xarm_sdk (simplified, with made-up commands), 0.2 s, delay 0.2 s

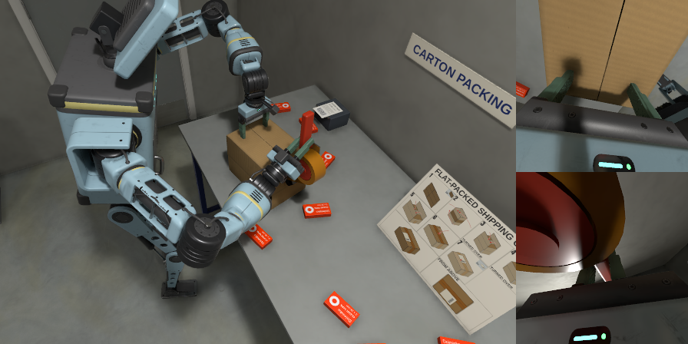R 560 -187 333, 75 48 45, -49 87 -10, 22. L 429 19 206, 0 0 -100, -86 -51 0, 95. Base. Camera 280 -916 1066, 12 64 -76, 99 -15 2
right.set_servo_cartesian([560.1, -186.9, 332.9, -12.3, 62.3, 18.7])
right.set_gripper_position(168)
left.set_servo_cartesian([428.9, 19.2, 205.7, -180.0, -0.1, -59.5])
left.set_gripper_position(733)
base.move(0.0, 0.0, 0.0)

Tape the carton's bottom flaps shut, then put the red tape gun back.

right.set_servo_cartesian([557.3, -180.7, 333.9, -12.7, 62.2, 18.3])
right.set_gripper_position(0)
left.set_servo_cartesian([428.1, 20.2, 198.7, -180.2, 0.2, -59.6])
left.set_gripper_position(741)
